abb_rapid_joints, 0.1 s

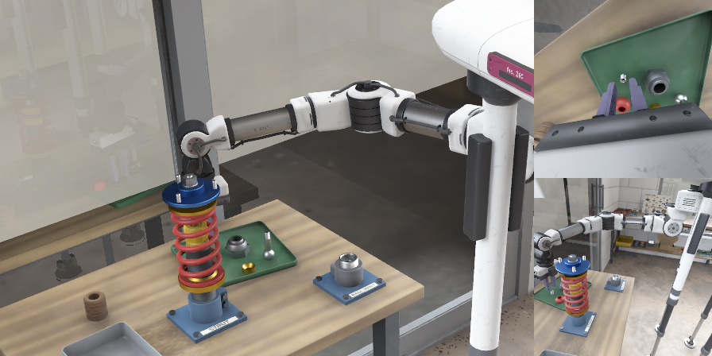R joints -17 89 -95 63 -89 84 -100, 673 487 54, 1 0 -100, 0 -100 0, 23. Torso joints 561. Base. Camera -935 875 991, 85 -28 -44, -35 -93 -7
MoveAbsJ [-17.1,88.8,-95.4,62.8,-88.8,84.4,-100.1], vmax, fine, tool0;
g_MoveTo 22.8;
Set_torso [560.8];
Set_base [0.0,0.0,0.0];

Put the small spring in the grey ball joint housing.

MoveAbsJ [-17.1,87.5,-96.3,62.8,-89.6,83.1,-99.9], vmax, fine, tool0;
Set_base [-0.2,0.0,0.0];
